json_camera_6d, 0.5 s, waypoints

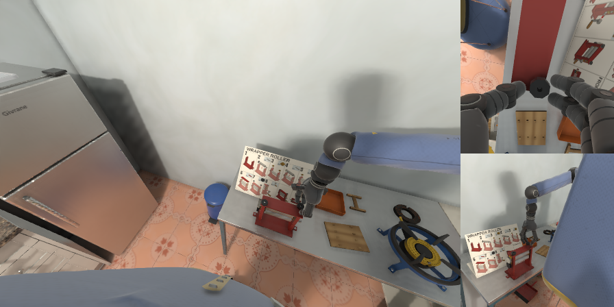R 330 242 709, 0 72 70, 20 -68 70, 34, tips 0 -29 176, 15 29 178, -15 28 178. Camera 880, -1 -72 -70
{"arm": {"position": [0.330, 0.242, 0.709], "rotation": [-0.979, -0.141, 0.148, 0.204, -0.684, 0.700], "gripper": 0.034, "thumb": [0.000, -0.029, 0.176], "index": [0.015, 0.029, 0.178], "middle": [-0.015, 0.028, 0.178]}}

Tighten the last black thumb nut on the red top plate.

{"arm": {"position": [0.330, 0.242, 0.709], "rotation": [-1.000, 0.004, -0.003, -0.005, -0.698, 0.716], "gripper": 0.035, "thumb": [0.000, -0.029, 0.176], "index": [0.015, 0.028, 0.178], "middle": [-0.015, 0.027, 0.177]}}
